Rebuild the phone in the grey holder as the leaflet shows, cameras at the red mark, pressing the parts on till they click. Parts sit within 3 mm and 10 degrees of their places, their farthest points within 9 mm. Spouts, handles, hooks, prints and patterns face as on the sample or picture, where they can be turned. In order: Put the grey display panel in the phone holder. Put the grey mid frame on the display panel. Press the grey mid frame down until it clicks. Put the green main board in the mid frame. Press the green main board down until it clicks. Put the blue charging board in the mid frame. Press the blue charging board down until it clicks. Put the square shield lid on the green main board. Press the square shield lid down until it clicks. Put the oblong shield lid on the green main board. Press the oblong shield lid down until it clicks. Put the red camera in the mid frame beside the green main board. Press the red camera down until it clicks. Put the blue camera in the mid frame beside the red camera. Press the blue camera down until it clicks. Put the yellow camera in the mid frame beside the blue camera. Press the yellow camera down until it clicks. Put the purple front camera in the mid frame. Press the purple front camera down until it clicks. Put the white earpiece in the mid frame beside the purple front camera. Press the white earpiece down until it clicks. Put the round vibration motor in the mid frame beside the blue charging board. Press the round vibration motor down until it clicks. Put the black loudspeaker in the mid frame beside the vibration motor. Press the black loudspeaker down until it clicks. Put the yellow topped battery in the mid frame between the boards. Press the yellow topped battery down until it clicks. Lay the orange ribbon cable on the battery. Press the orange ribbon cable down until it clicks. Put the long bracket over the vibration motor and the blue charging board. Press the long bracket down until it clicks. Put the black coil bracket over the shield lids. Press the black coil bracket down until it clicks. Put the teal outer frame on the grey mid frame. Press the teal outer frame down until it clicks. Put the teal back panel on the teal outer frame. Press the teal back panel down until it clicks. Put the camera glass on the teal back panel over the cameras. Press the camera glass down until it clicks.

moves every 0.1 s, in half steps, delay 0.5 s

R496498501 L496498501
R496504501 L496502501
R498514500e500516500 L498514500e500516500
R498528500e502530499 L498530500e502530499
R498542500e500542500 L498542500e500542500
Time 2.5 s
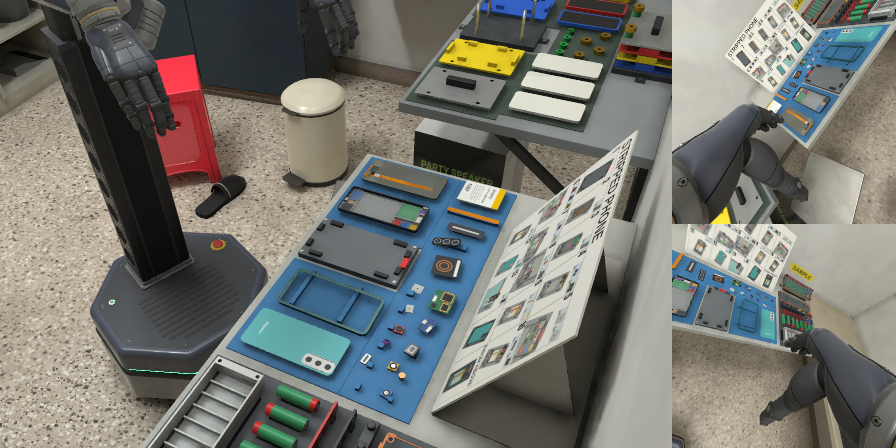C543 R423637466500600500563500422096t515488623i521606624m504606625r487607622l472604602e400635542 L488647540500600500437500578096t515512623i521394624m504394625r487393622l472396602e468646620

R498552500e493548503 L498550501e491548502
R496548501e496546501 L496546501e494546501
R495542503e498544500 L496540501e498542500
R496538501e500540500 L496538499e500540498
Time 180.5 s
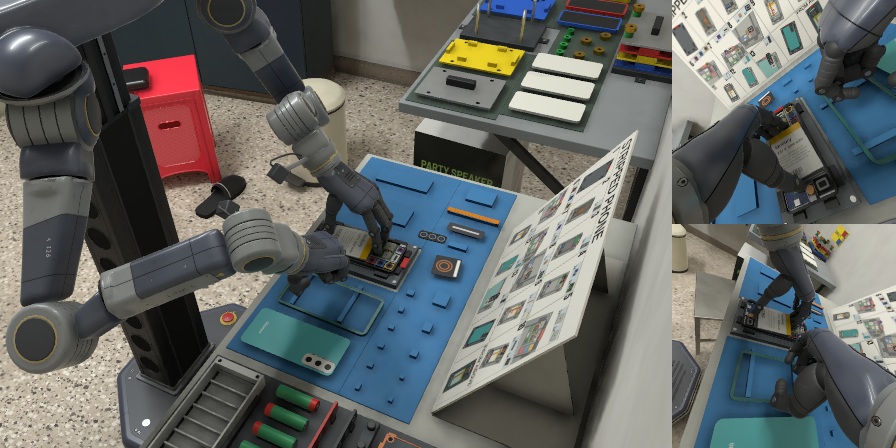C543 R486697428498599510573495568013t517527606i517567608m506544574r490540566l478539559e400673384 L502702457501600493411504545079t514503625i521405627m504413625r487412622l472410609e476690542

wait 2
L500502502500504498500t500496501m500504500
L501500504500510498500t500501500m500501500
Lt500499500i500502500
L500500502498502500500t499499500i500501500
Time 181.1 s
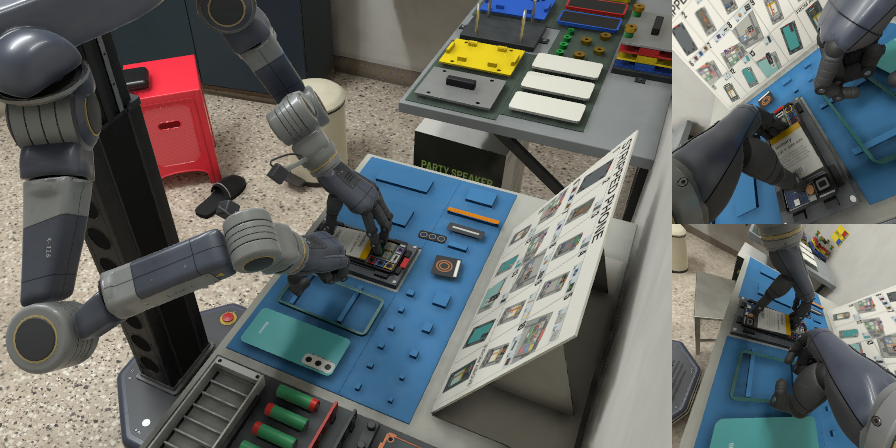C543 R486697428498599510573495568013t517527606i517567608m506544574r490540566l478539559e400673384 L502702457501600493411504545079t514503625i521406628m504413626r487412622l472411609e476690542

Li500502500m500501500
Li500503500
R500498500 Lt500498501
R509498496 L498490501t500497501i500502500
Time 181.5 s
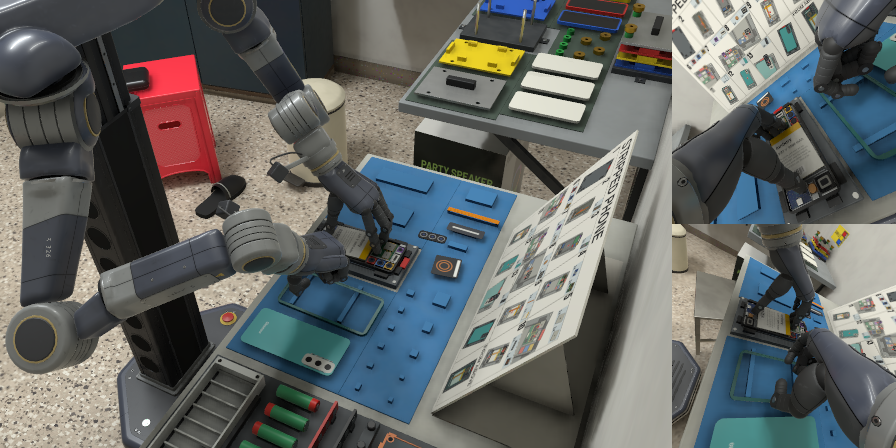C543 R486697428498599510573495568013t517527606i517567608m506544574r490540566l478539559e400673384 L502702458501600494413504549080t515505625i521406628m503413626r487412622l472411609e476690543

R521496490 L497482503
R537494484 L494484507496496501500
R546494478 L492490508494492501500t499497501
R541494481 L494496507496492501500
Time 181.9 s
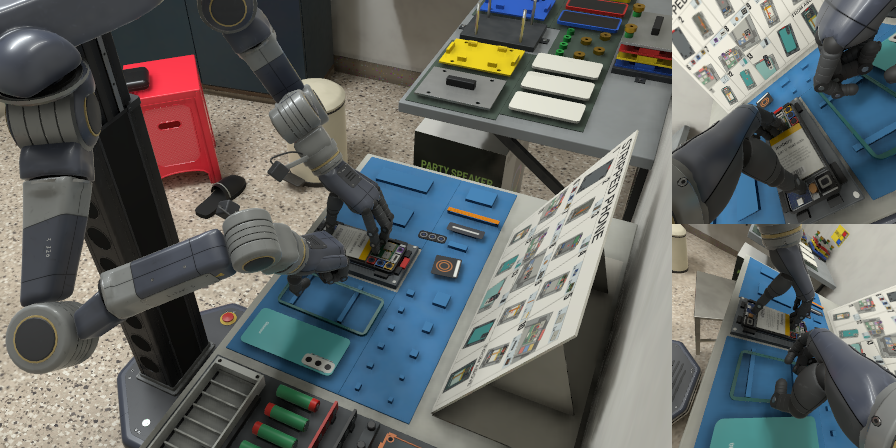C543 R486697428498599510573495568013t517527606i517567608m506544574r490540566l478539559e400673384 L502702458501600493413504549079t515505625i521410628m503412626r487412622l472411609e475690543

R528496486 Lm501503500
R514498495 Lm501503499
R502498500
R498498501 Lt500497500m500504499
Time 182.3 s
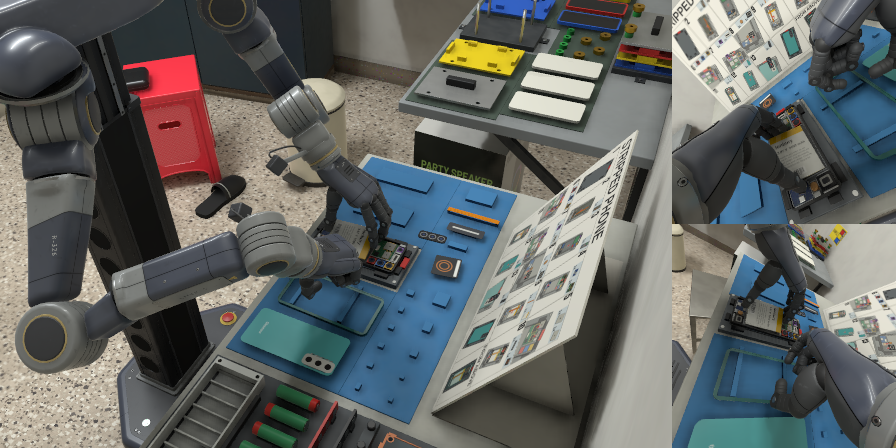C543 R492696425498599510573495568013t517527606i517567608m506544574r490540566l478539559e404671383 L501699458501600491412505547077t515504625i521411628m503412626r487412622l472411609e476690543

hold
hold
Lt500499500m500501500
Lt516488502i501493498m500498501r500499500
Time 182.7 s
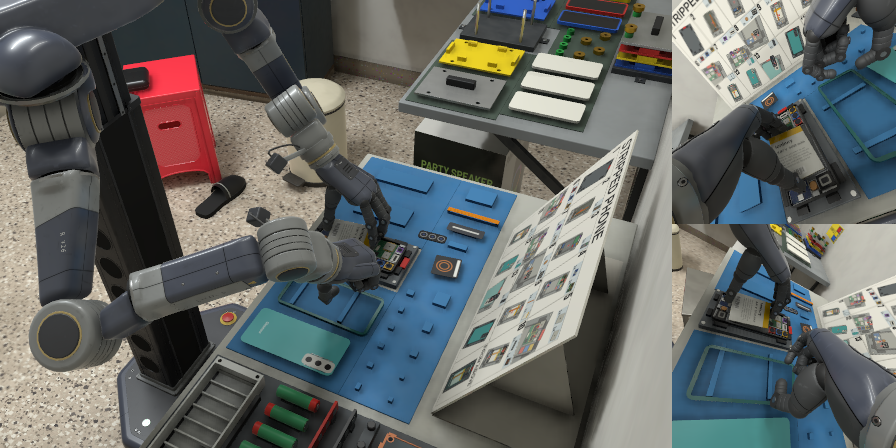C543 R497696422498599510573495568013t517527606i517567608m506544574r490540566l478539559e410669381 L501699459501600490411505545077t514503625i521411628m504412626r487412622l472411609e474691543

Lt545462495i503471490m500483502r499490500l499497499
Lt557436478i504459482m500460494r498473496l496491497
Lt538420458i505458475m501446480r496454483l491477487
Lt500427454m501455476r496460481l490473480
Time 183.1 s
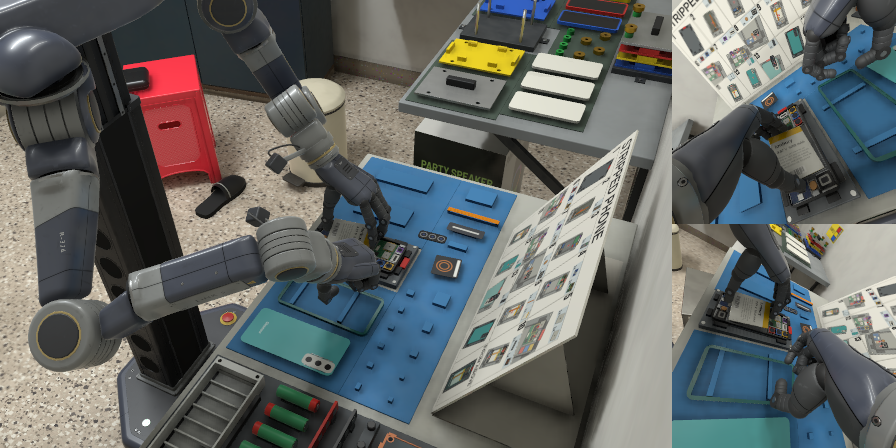C543 R497696422498599510573495568013t517527606i517567608m506544574r490540566l478539559e409669381 L501699459501600490411505545077t515503625i521411628m504412626r487412622l472411609e474691543

Li502488489r498477486
Lt490482486i501495494m500494494r499490491l495487487
Lt496498501i497508507m500509507r500496496l497493492
Lt497514510i491537524m499545521r501521513l499503502
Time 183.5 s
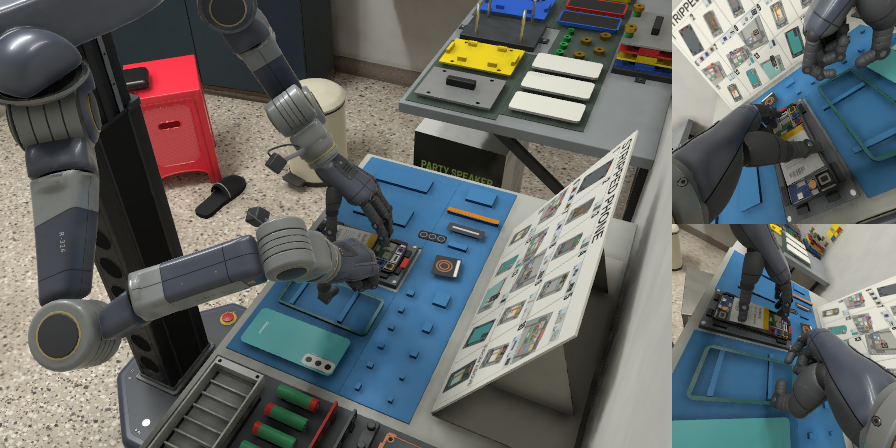C543 R497696422498599510573495568013t517527606i517567608m506544574r490540566l478539559e409669381 L501699459501600490411505545063t569458614i524378615m503383625r486393620l470404607e474691543

Lt486527513i491570528m500589504r503568516l505538516
Lt474539506i495578516m502593466r506595483l514573500
Lt466541495i499557502m503559452r506573454l516573468
Lt476528493i500528496m502519466r504533450l506542456
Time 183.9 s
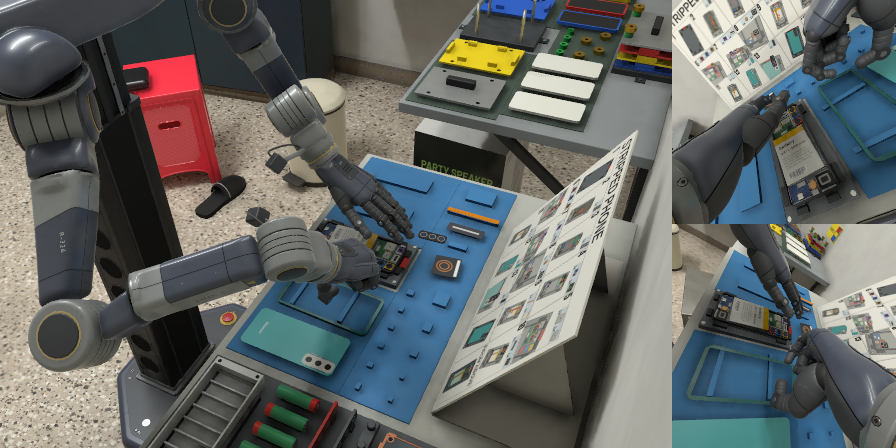C543 R497696422498599510573495568013t517527606i517567608m506544574r490540566l478539559e409669381 L501699459501600490411505545031t562401576i527359600m504350605r483360602l461381590e474691543

Lt485517493i500510497l505510472
Lt495504496m500501495l503499490
L498498501t498501498l501499496
L498490501t499500498
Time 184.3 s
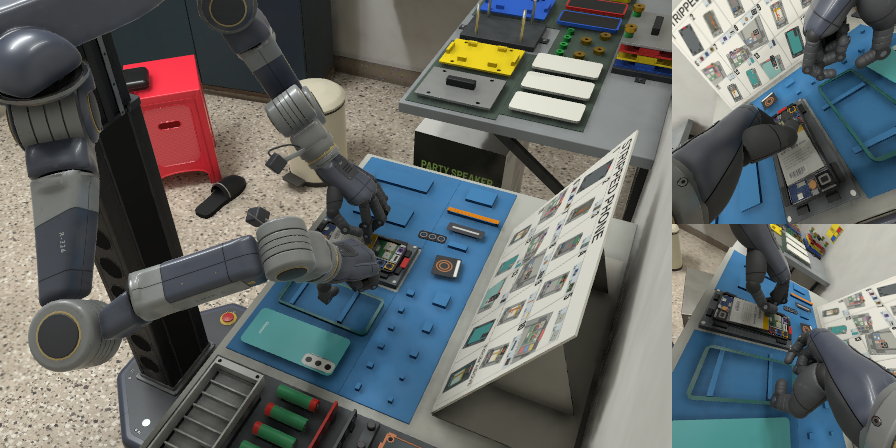C543 R497696422498599510573495568013t517527606i517567608m506544574r490540566l478539559e409669381 L501699459501600490411505545000t542431589i517433629m505449598r488444605l473437601e474691543

L498484501504500499500t499500498
L498488500513496497500t499500498
L497496497519494496500t499499499i500498501
L497498497517494496500t499499499i500498501
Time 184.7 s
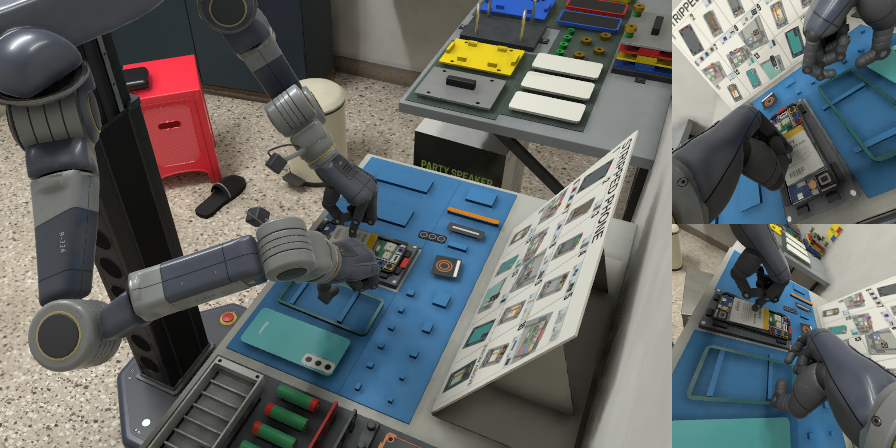C543 R497696422498599510573495568013t517527606i517567608m506544574r490540566l478539559e409669381 L501699459501600490411505545000t523456583i517452624m506457576r490460566l477461562e474691543

L496498499513496497500
L496498501507498497500
hold
hold
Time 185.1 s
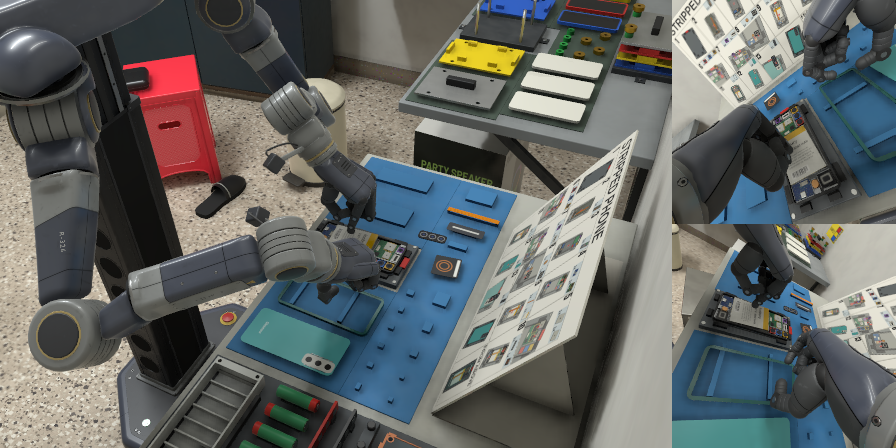C543 R497696422498599510573495568013t517527606i517567608m506544574r490540566l478539559e409669381 L501697459502600497410503544000t522457581i518454624m506457574r490460566l478461560e479689539

hold
L500500502t500500502i499497501m500500501
Lt499502517i499483503m500499511r500501505l500501501
Lt497519538i500468504m498487533r499498526l501503514
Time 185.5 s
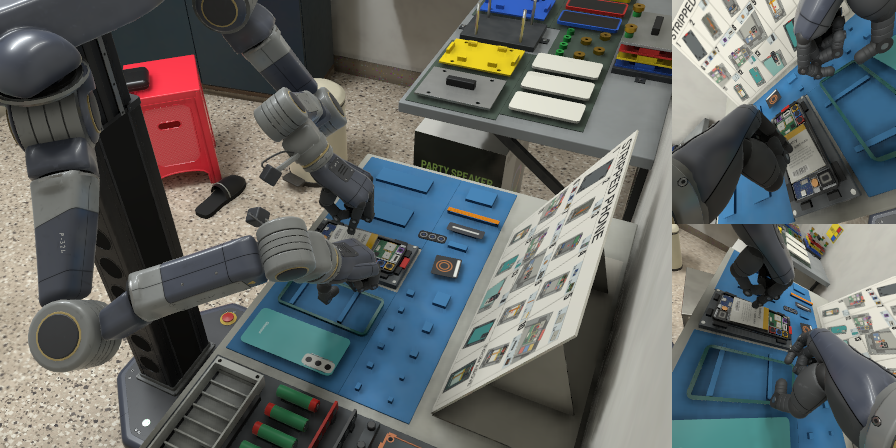C543 R497696422498599510573495568013t517527606i517567608m506544574r490540566l478539559e409669381 L500696458504600505409502541000t521456581i518452625m506457574r490460566l478461560e485686533

Lt495542541i501451500m498458547r497472551l499490538
Lt495552525i503461498m498446538r496444549l495457546
Lt497540506i504476497m500456517r498443529l494435527
Lt499518498i503487497r500463506l496449506
Lt500507498i502491497m500487499r501485498l498473494
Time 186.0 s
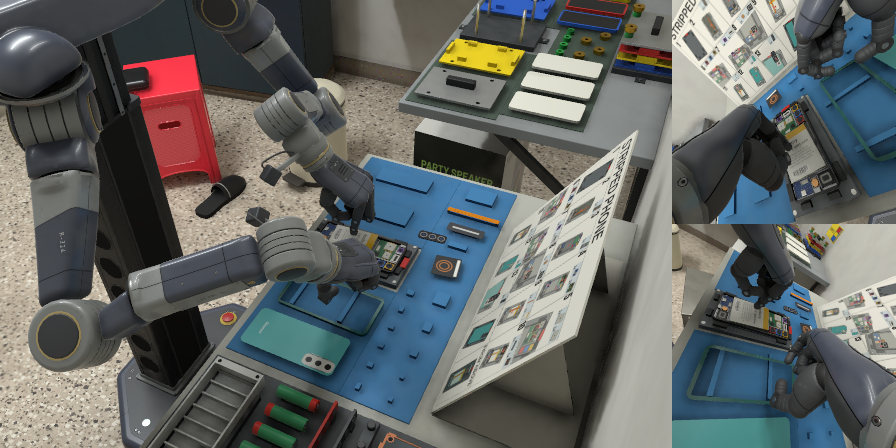C543 R497696422498599510573495568013t517527606i517567608m506544574r490540566l478539559e409669381 L500697458504600505409502542000t521456590i517444627m506457581r490461569l478462561e485686533

Lr500490498l500491496
Lr500493499
Ll500498499
hold
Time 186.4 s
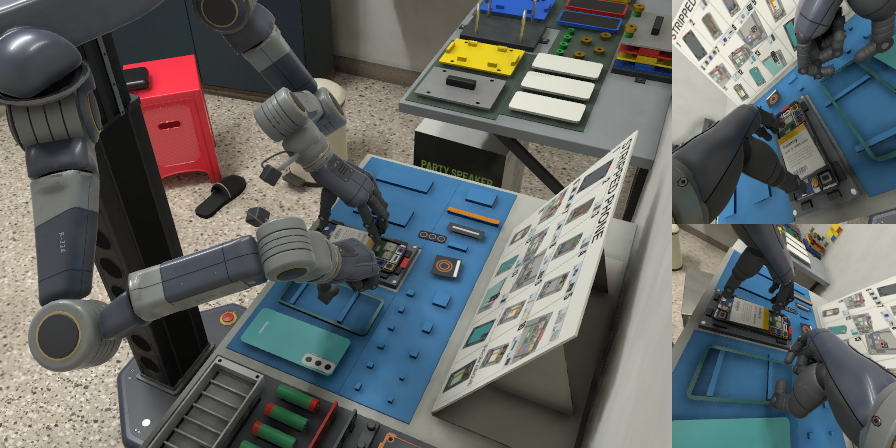C543 R497696422498599510573495568013t517527606i517567608m506544574r490540566l478539559e409669381 L500697458504600505409502542090t515508624i520402627m504404626r487407624l473413608e485686533

hold
hold
hold
hold
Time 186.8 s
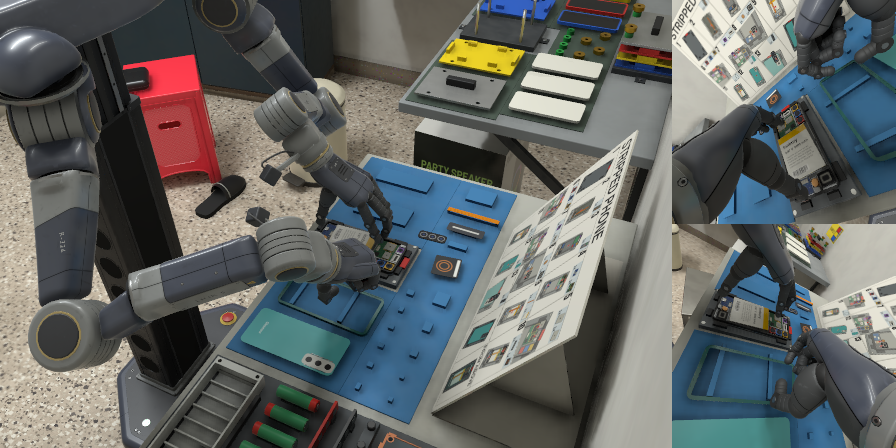C543 R497696422498599510573495568013t517527606i517567608m506544574r490540566l478539559e409669381 L500697458504600505409502542096t515512623i521398626m504394625r487394622l473398604e485686533

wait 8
L500506502502500500500t500495501i500501500m500505500r500505500l500503502
L500512500504498499500t500491502i500499500m500502500
L500520500504498499500t500496501i500499499m500503500r500502500l500502501
L500524500504498499500m500502500r500501500l500501501e499500504
L500522502i500499499
L500516502
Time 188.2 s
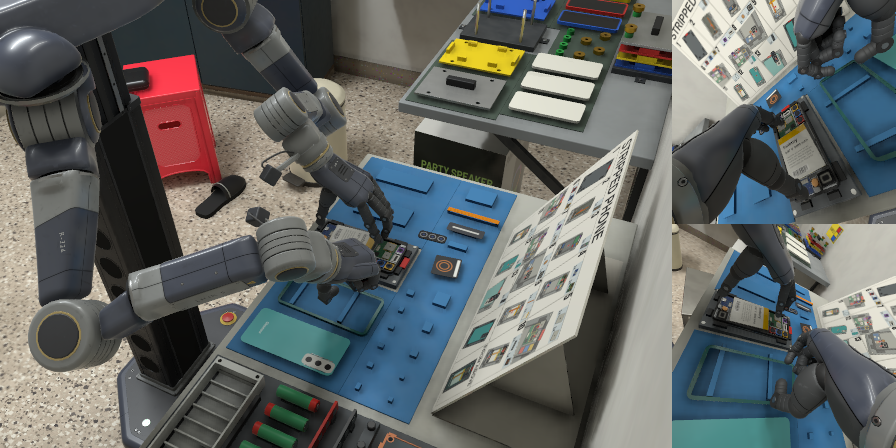C543 R497696422498599510573495568013t517527606i517567608m506544574r490540566l478539559e409669381 L500697458504600505409502542096t515512623i521399626m504394625r487393622l472396602e485686533

Li500499499
hold
Li500498499
hold
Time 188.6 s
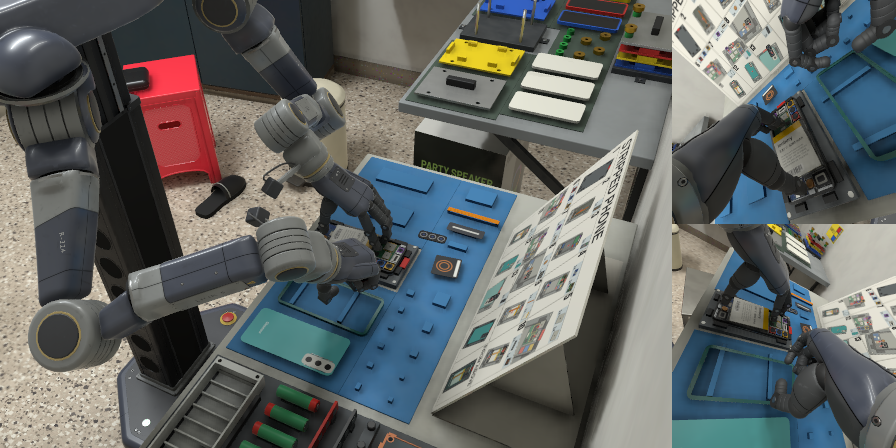C543 R497696422498599510573495568013t517527606i517567608m506544574r490540566l478539559e409669381 L501701458505600509409501540092t515507624i521402627m504398625r487397622l472398604e484687534

Lt501495500i501495497m500505500r500503500l500504502
Lt501494500i501497498r500504500
Lt501494500m500506500r500504500l500504502
Lt501492501i500506500m500501500r500504500l500504502
L500504502t500491501i500507501r500504500l500504502
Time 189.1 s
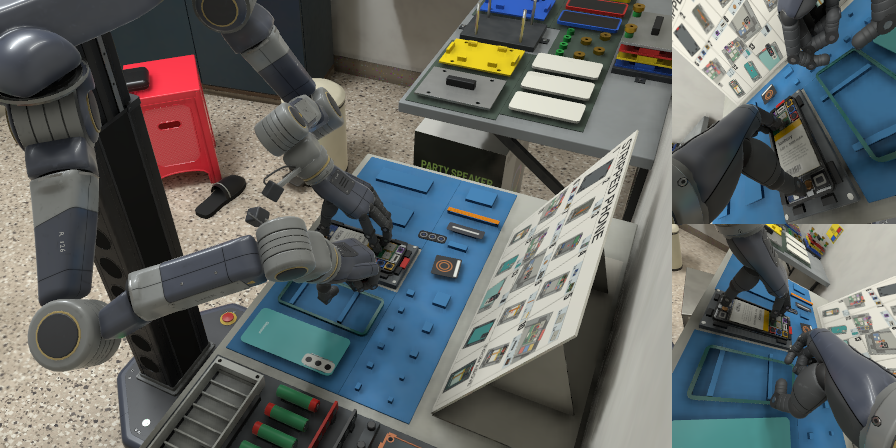C543 R497696422498599510573495568013t517527606i517567608m506544574r490540566l478539559e409669381 L501702458505600508409502540091t514507624i520403627m504399625r487398622l472400605e483687534

Li500507501r500504500l500504502
Li500502501r500504500l501504501
Lt501492501r500504500l500505501
Lt501492501r500504500l500505500
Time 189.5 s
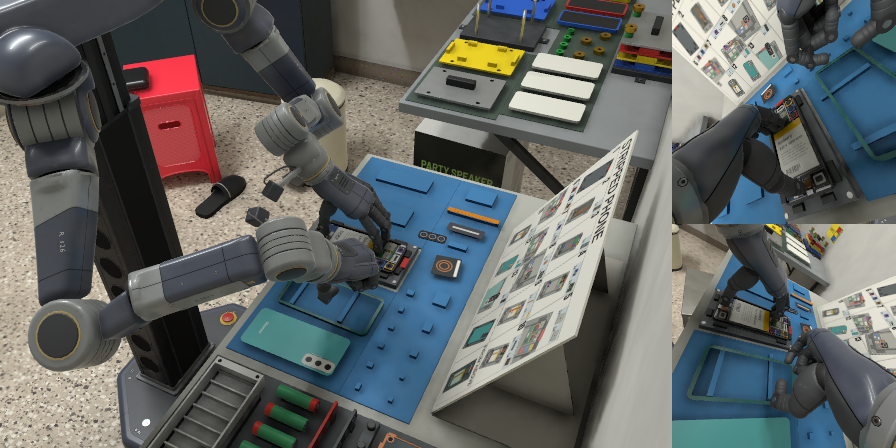C543 R497696422498599510573495568013t517527606i517567608m506544574r490540566l478539559e409669381 L501702458505600508408501540090t515506624i521400625m504402625r487402622l472405607e483687534

Lt501492501i500501500r500505500l500505500
Lt501493501i500502500r500499500l500493498
Lt501488501i500505501m500503500
Lt501483501i500508501m500505500
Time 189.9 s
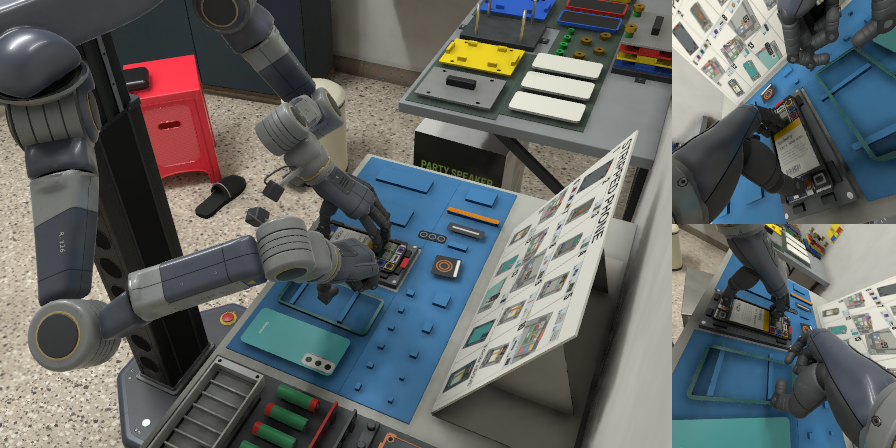C543 R497696422498599510573495568013t517527606i517567608m506544574r490540566l478539559e409669381 L501702458504600508408501540087t514504624i521402625m504402625r488407622l473411609e483687534

Lt501481502i500509502
hold
hold
Lt501487500
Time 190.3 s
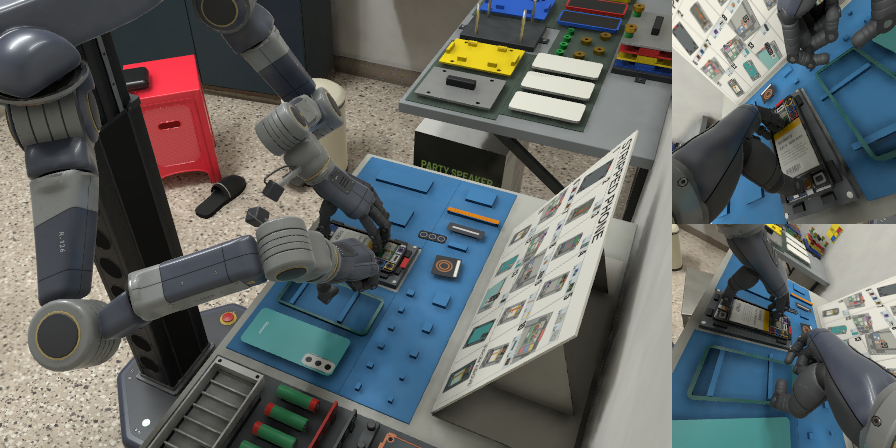C543 R497696422498599510573495568013t517527606i517567608m506544574r490540566l478539559e409669381 L501702458504600508408501540087t514504624i521402625m504402625r488410622l472411608e483687534

hold
hold
hold
hold
hold
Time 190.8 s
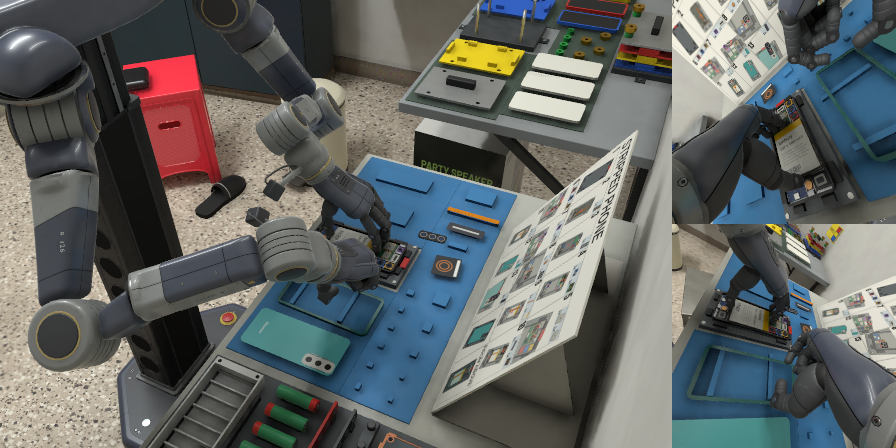C543 R497696422498599510573495568013t517527606i517567608m506544574r490540566l478539559e409669381 L501702458504600508408500540078t514497625i521403626m504403625r487408622l472407607e484687534

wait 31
L498498501
L498492501
L500490502494504501500
L501490502487508503500
L500492502486510505500
L502496500489508504500
hold
hold
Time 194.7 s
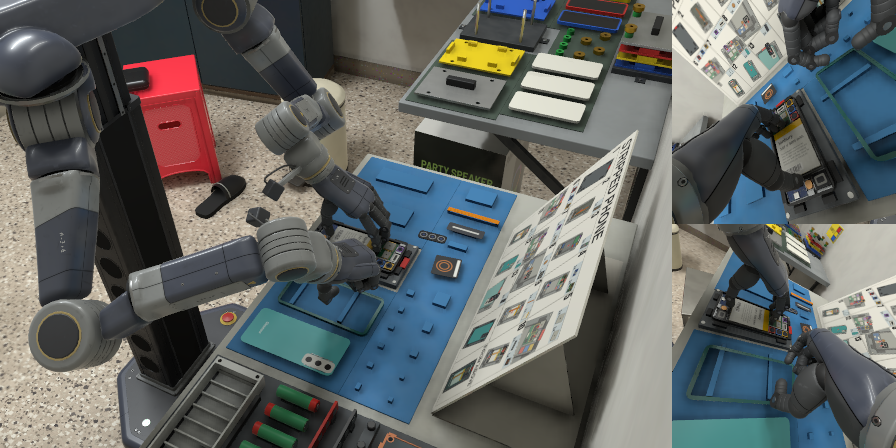C543 R497696422498599510573495568013t517527606i517567608m506544574r490540566l478539559e409669381 L501701458504600508409500541078t514496625i521403626m504403625r487408622l472407607e484687534

hold
hold
L505500505499500498500
L508502510497500495500
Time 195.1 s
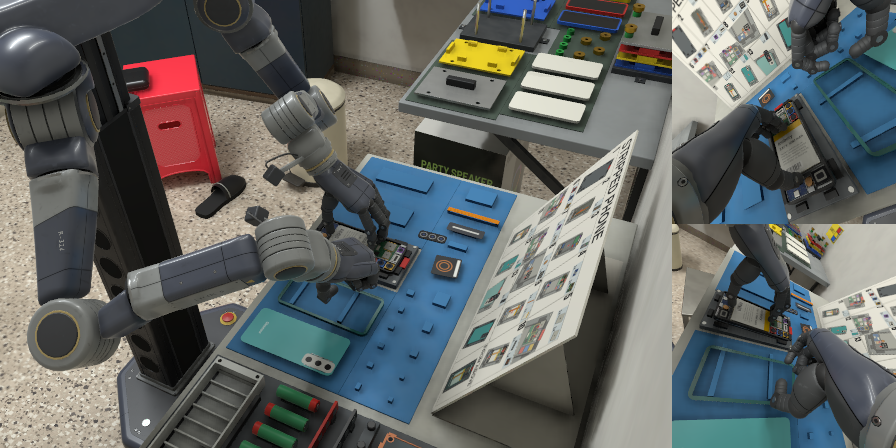C543 R497696422498599510573495568013t517527606i517567608m506544574r490540566l478539559e409668381 L500701458501600500411501546071t515494625i521410627m504407625r487408622l472407607e480688539

L507504512497498495500
L508504510
L503504507499500498500t500491499i500505499m500505500r500505500l500504502
hold
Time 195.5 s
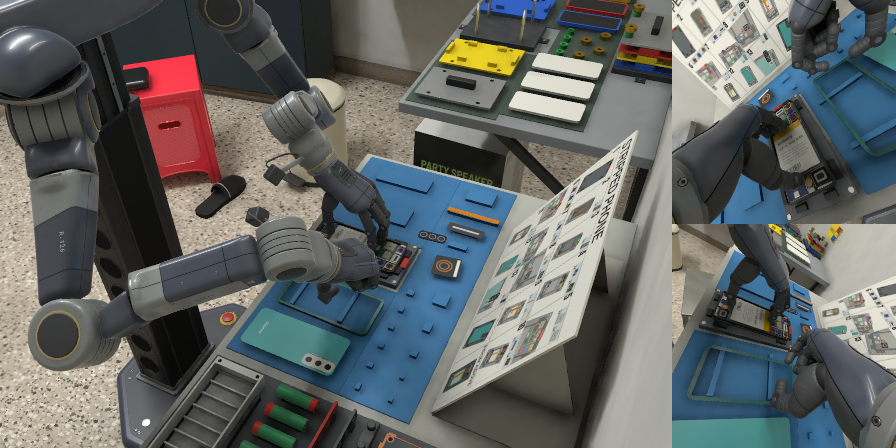C543 R497696422498599510573495568013t517527606i517567608m506544574r490540566l478539559e410668381 L500701458501600500411501546071t515495625i521411627m504407625r487408622l472407607e480689539

hold
hold
L500500502500500500500
hold
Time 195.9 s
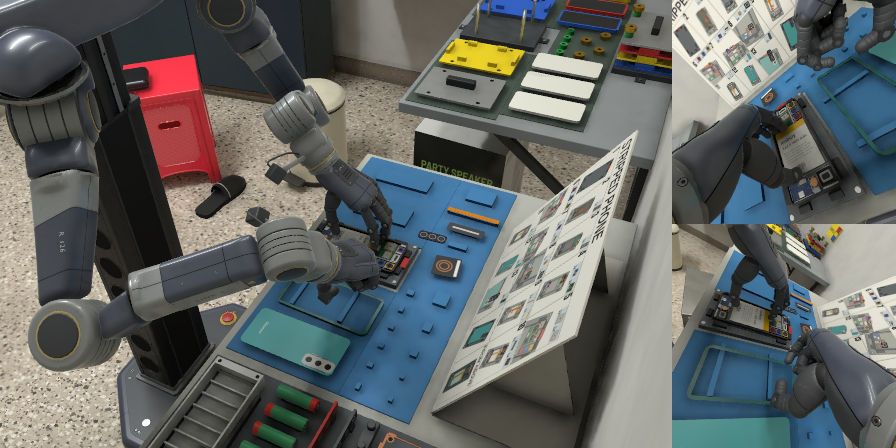C543 R497696422498599510573495568013t517527606i517567608m506544574r490540566l478539559e409668381 L502701460503600498411504546065t516488625i521410627m504407625r487408622l472407607e476690542

hold
hold
L500500502
hold
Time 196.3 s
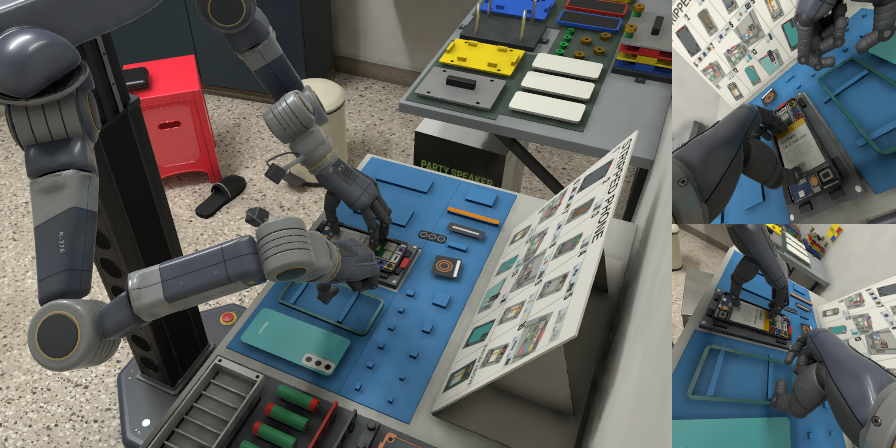C543 R497696422498599510573495568013t517527606i517567608m506544574r490540566l478539559e409669381 L502701460504600497411504546061t517488625i521413626m504410625r488413622l472411609e476690542

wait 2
R501500504i500499500
R507500512500498500500t501505500i501495500 Lt499495500i500501500m500501500r500499500l500499500
R515500522 Lt498505501i500496500m500497500r500494500l500495498
R529502535499496498500t500504500i500495500 Lt498514500i500490500m500493500r500489500l500491497
R540504548499492498500t500502500i500498500 L500498502t498517499i500489499m500492500r500489500
R553504564496490499500 L498490501t499517498l500494497
R564504577497488497500t500498500i500498499e584478518 L498482500496500501500
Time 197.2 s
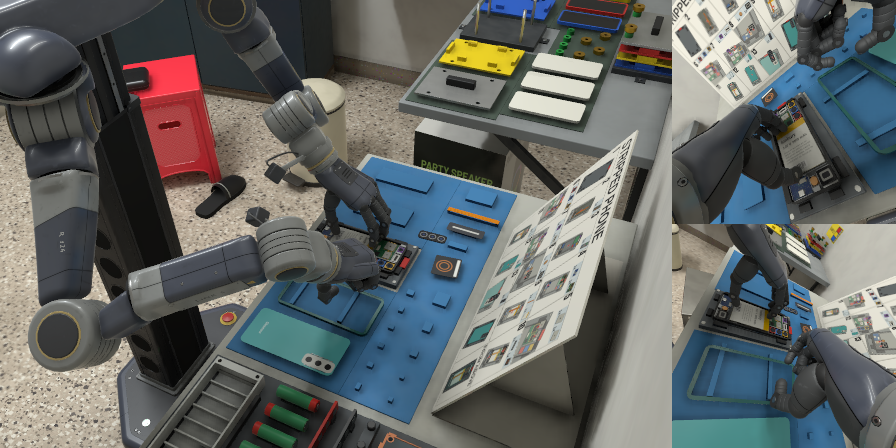C543 R497696422498599510573495568013t517527606i517567608m506544574r490540566l478539559e410669381 L501701460504600497411504546061t517487625i521413626m504410625r488413622l472411609e476690542

R567504583497488497500t500501499i501496498m500500499r500501499l501500499e589476525 L497486497491500504500t500503500i500499500m500499500
R568506586499488498500t500499500i500499500m500500501r500501500l501500500e590476535 L495494495486500505500t500499500l500499500
R568506586499488498500t500504499i500497499m500500499r500500499l500500499
R569504584497488495500t500501501i500502501m500500501r500500501l500500501 L496498501496500501500t500498500
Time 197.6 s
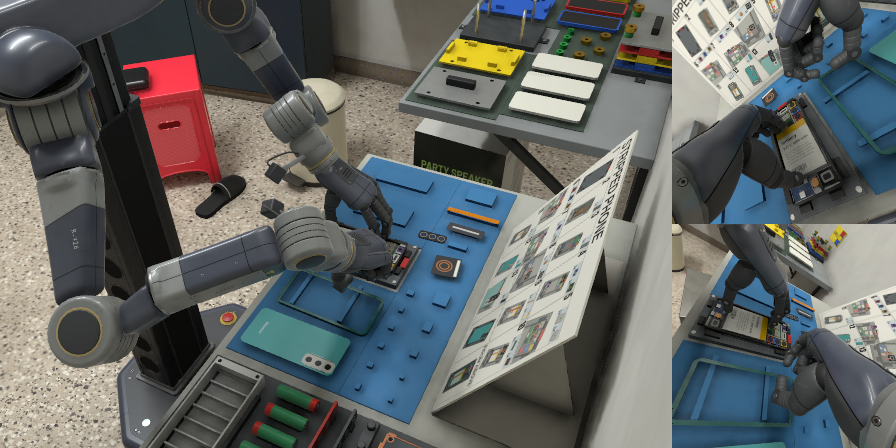C543 R503697429498600509570495571006t518532606i518561608m506544574r490540566l478539559e417668383 L502701460504600498411504546079t515498625i521404626m504404625r487403622l472404606e476690542

R569504584497488495500 L498500501
R571506584497488495500
R569506582499488498500e574464581
R566506577499488498500e566462587
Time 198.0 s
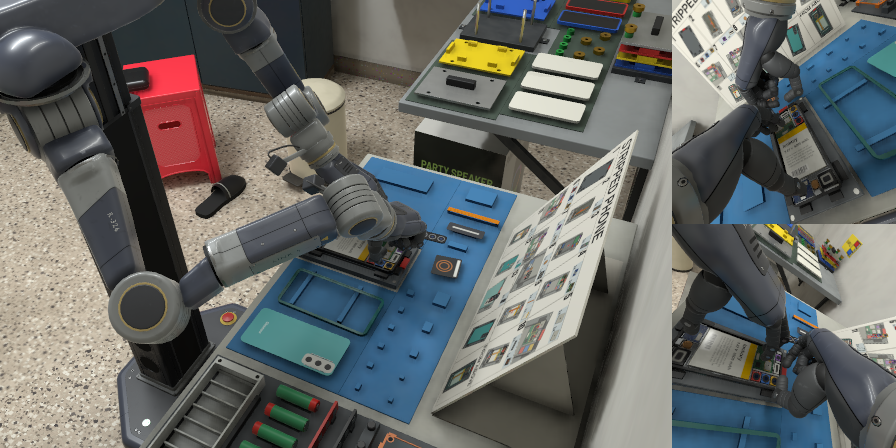C543 R518698446498600507564496577004t518532606i519559607m506544573r490540565l479539559e437663388 L501699459501600492411505545090t515507624i521401625m504402625r487401622l472401605e475691542

R554510566497488495500e552468584
R542514551497490495500
R524520528499492496500
R508522510500492498500
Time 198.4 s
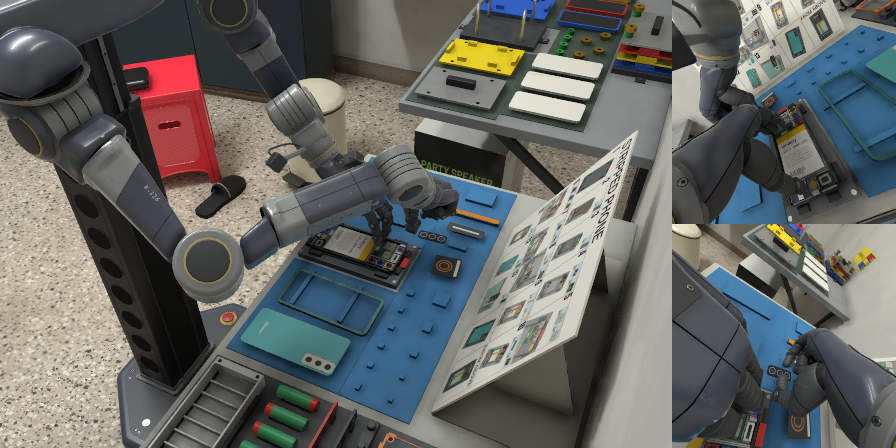C543 R534699464499600505556497583004t518533607i519560608m506544574r490540566l479539560e455657402 L501699459501599490411505545088t515505624i521401625m504402625r487401622l472401605e473691543

R498514500
hold
hold
hold
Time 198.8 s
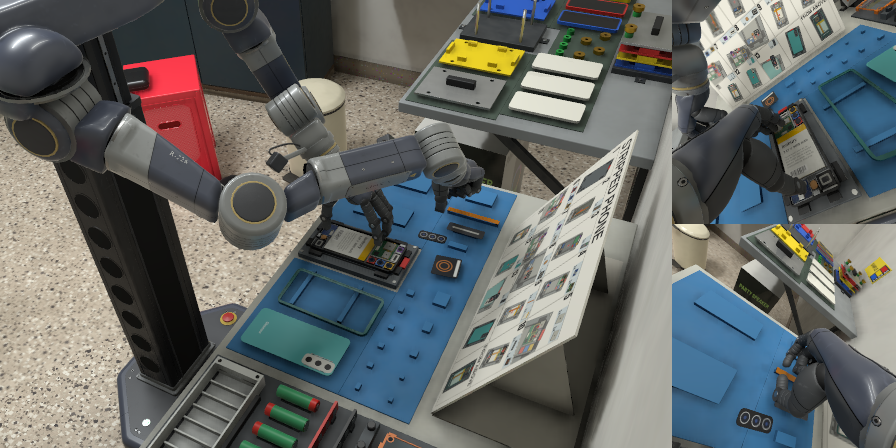C543 R546702479500600502548498587004t518533607i519561608m506544574r490540566l479539560e466650420 L501699459501599490411505545088t515505624i521401625m504402625r487401622l472401605e473691543

R498500500
hold
L496498499
L497498497
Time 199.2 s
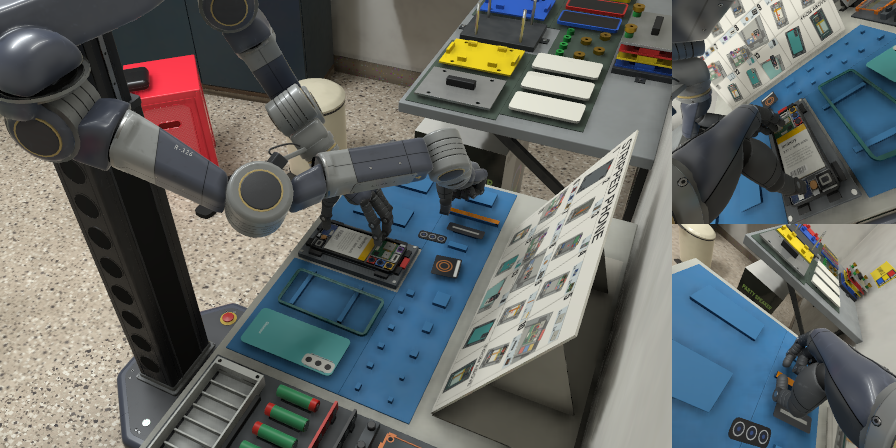C543 R548705480501600503545497589004t518533607i519561608m506544574r490540566l479539560e467650424 L501699459501599490411505545088t515505624i521401625m504402625r487401622l472401605e473691543

hold
hold
hold
Lt505497501i500497499m500499500
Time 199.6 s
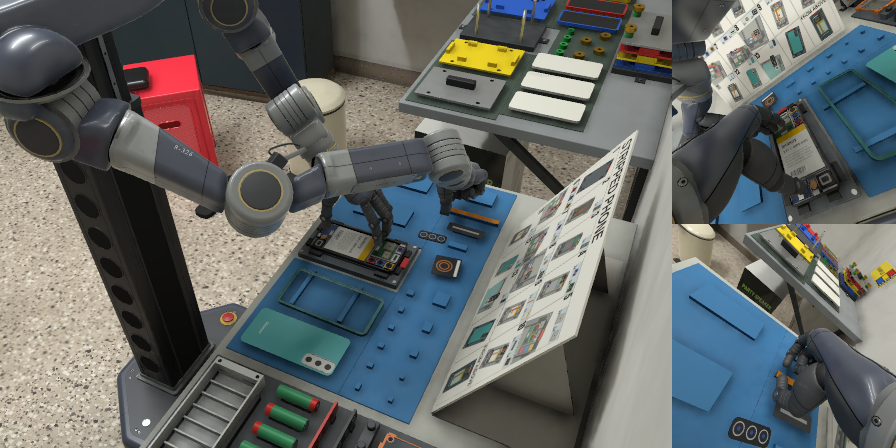C543 R548705480501600503545497589004t518533607i519561608m506544574r490540566l479539560e467650424 L501699459501599490411505545088t515505624i521401625m504402625r487401622l472401605e473691543

Lt531480501i501490497m500490500r500497499
Lt554452489i503470486m500476498r499488497l497495497
Lt552427469i505463477m500456484r497468487l494490494
Lt520417454i504471480m500461482r496462480l489478483
Lt491436461m501475484r496471481l490478481
Lt481464478i501494493m501490491r498487490l494486486
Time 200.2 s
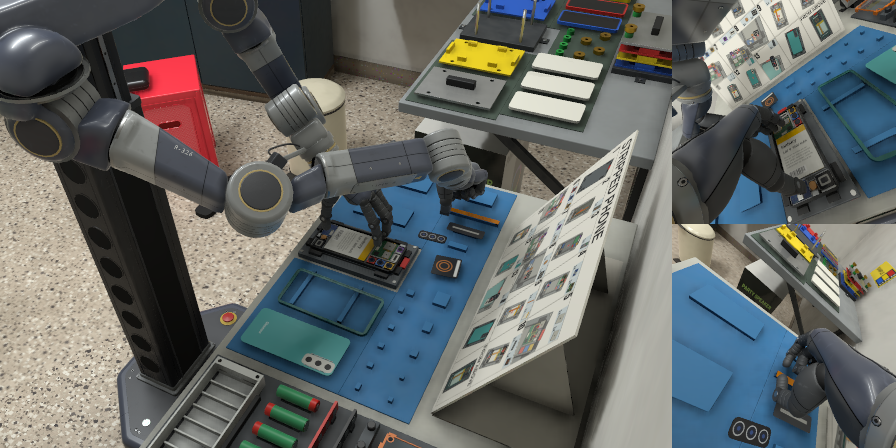C543 R548705480501600503545497589004t518533607i519561608m506544574r490540566l479539560e467650424 L501699459501599490411505545088t516504624i521401625m504402625r487401622l472401605e474691543

Lt489491496i499501501m500497497
Lt495505506i494522517m499519512r500508507l499499498
Lt492521512i491555528m499572516r502549521l501521513
Lt481533511i492580522m501596487r505590500l510561511
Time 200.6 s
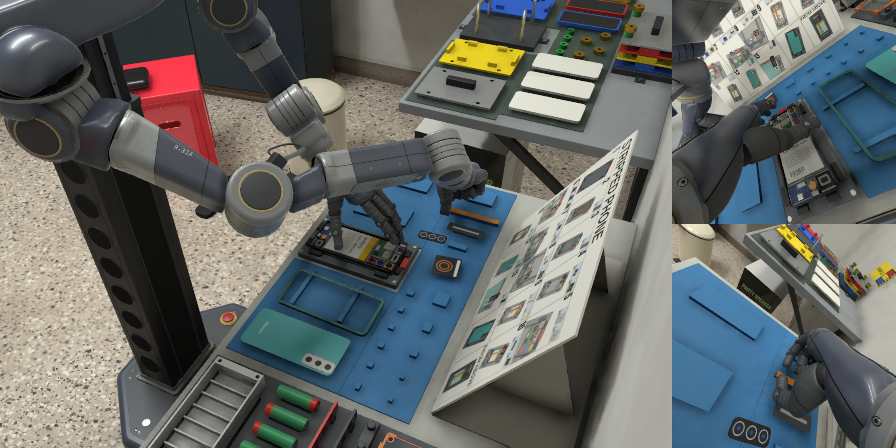C543 R548705480501600503545497589004t518533607i519561608m506544574r490540566l479539560e467650424 L501699459501599490411505545057t579434597i526364605m504360613r485371611l467392600e474691543

Lt469543500i497569507m502578459r507588462l516578483
Lt472536493i501543497m503537454r506551446l513557460
Lt480525493l509522464
Lt490511497i500504499l503503482
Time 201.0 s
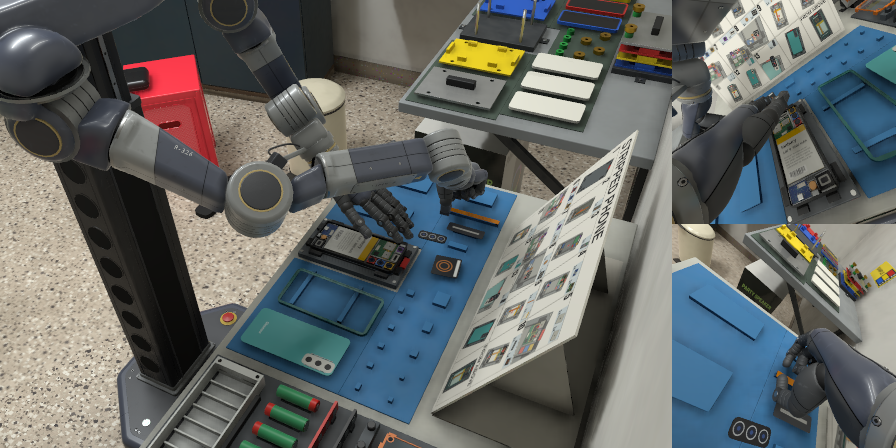C543 R548705480501600503545497589004t518533607i519561608m506544574r490540566l479539560e467650424 L501699459501599490411505545027t561402579i524364605m504354609r483359602l461380589e474691543

Lt495502497i500503499l501500493
R496502499 L496502499t499501498m500500499
R496508499 L492508498t499501499
R498512500499500498500 L490516498
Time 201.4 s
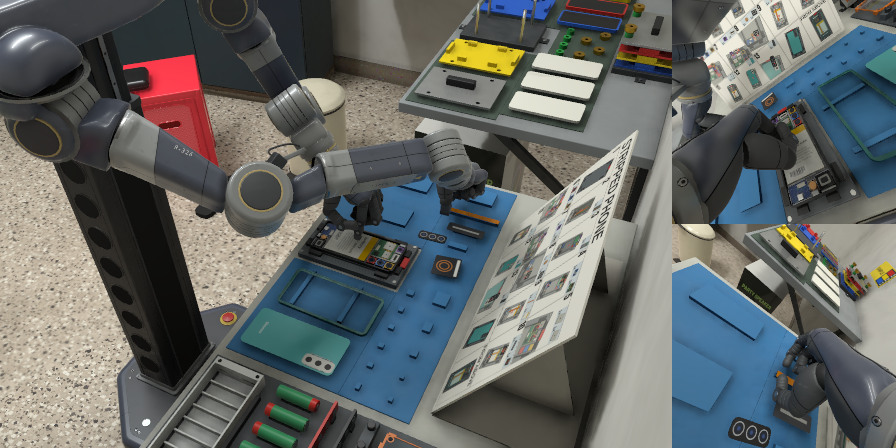C543 R548705480501600503545497589004t518533607i519561608m506544574r490540566l479539560e467650424 L501699459501599490411505545000t532444585i517447626m506454584r490459579l474459579e474691543

R498514500 L492520500t499500500
R496510499500500500500 L494522501
L493522503
R498500500 L493524503
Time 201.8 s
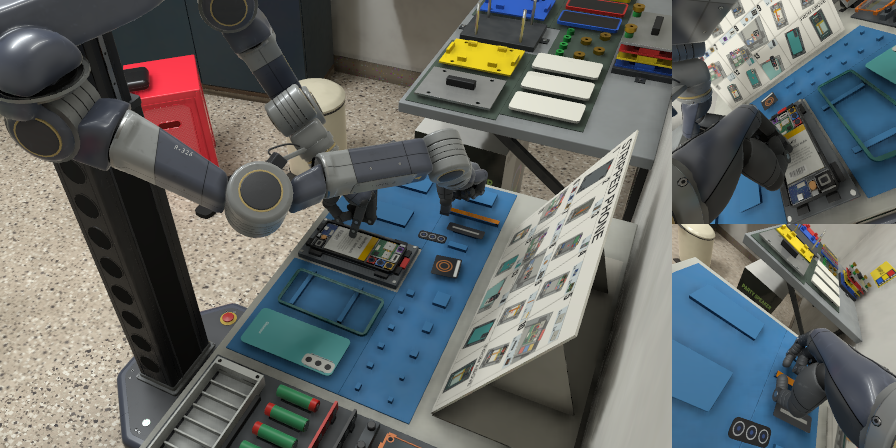C543 R548705480501600503545497589004t518533607i519561608m506544574r490540566l479539560e467650424 L501699459501599490411505545000t522455581i517452625m506457575r490459566l478461560e473691543

L494524501
hold
Li500499500
hold
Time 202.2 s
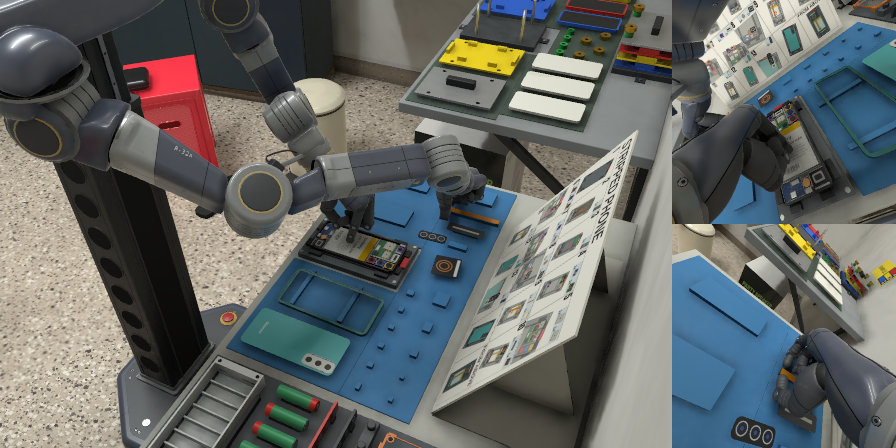C543 R548708480501600502545497589004t518533607i519561608m506544574r490540566l479539560e467651425 L500702458501599489411506545000t521456581i517453624m506456574r490460566l478461560e469692544

hold
Li499497501
L492524500i499496502
hold
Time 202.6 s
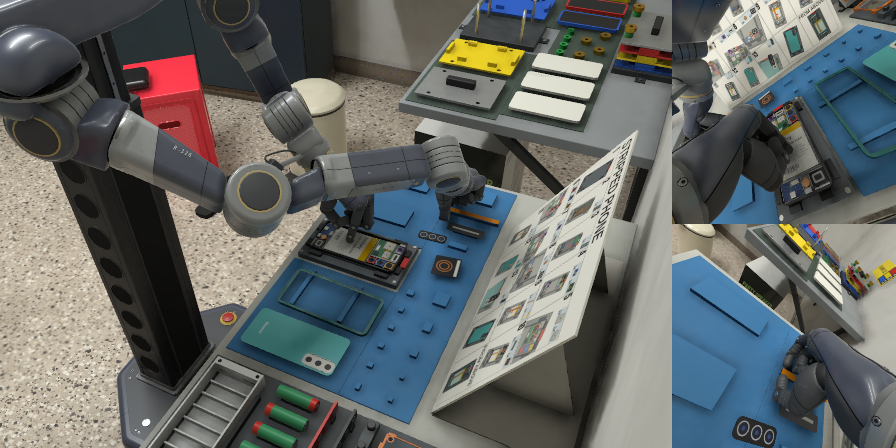C543 R547709480501600502545497589004t518533607i519561608m506544574r490540566l479539560e467651425 L500702458502599488411508545000t521456581i517453624m506456574r490460566l478461560e467692545

Li500498501
R499498498
Li499498501
hold
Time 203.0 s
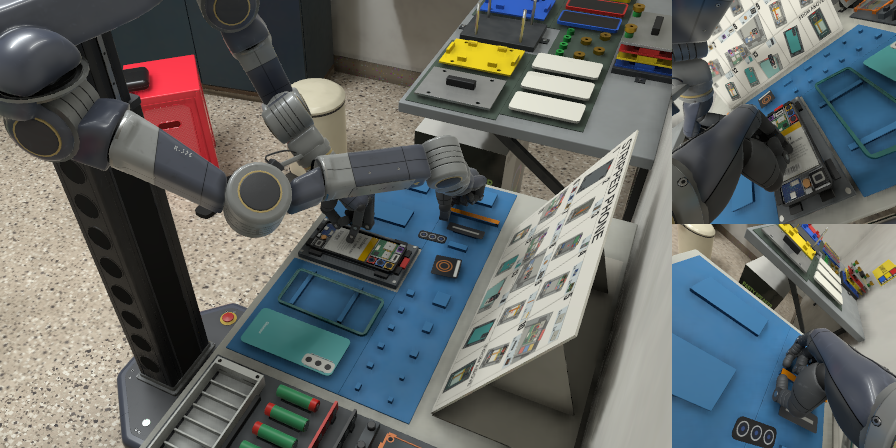C543 R548708480501600502545497589004t518533607i519561608m506544574r490540566l479539560e467651425 L500702458502599487411508545000t521456581i517453624m506456574r490460566l478461560e467692545

hold
Li499496501
Rt500504500i500496500
Rt500505500i500495500
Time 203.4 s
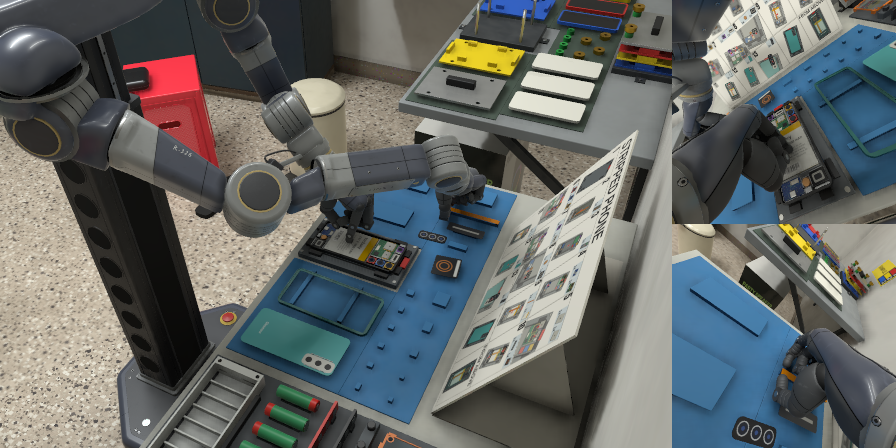C543 R548708480501600502545497589004t518533607i519561608m506544574r490540566l479539560e467651425 L500702459502599488411508545000t521456581i518453624m506456574r490460566l478461560e467692545

Ri500495500 Li499497501
Ri501495500
Rt500499499i500498499r500500499
Rt501502497i501496497m500500497r500500497l500500498 Li499495502
R500498500l501500497
R500488500t501505497i501495498m500500497r500500497 L494514501505504503500
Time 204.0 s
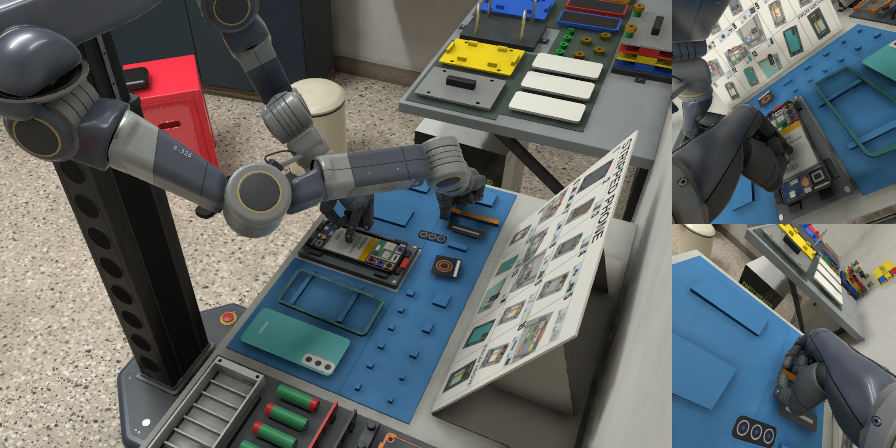C543 R547708480501600502545497589000t518536607i518557608m507544574r490540566l479539560e467651425 L500702458502599488411507545000t521456581i517454624m506456574r490460566l478461560e467692545

R496474499m500500497r500500497l501501497 L495502503505512503500
R483462494m500500497r500500497 L499486514504524501500i499497501
R469454491t500505498m500500497r500500497l500500498 L503470531502534499500i499498501e523484540
R448468486m500500497r500500497l500500498 L503470550500538498500i500502500e534466576
